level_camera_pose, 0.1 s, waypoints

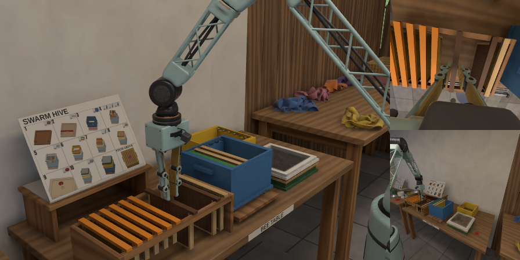R -90 680 1319, 0 100 0, 68 0 73, 25. Base. Camera 874, 0 34 94, 100 1 0
R478670580500600500568500573025 B500500500

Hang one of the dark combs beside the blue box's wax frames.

R477675580500600500569500572025 B500499500
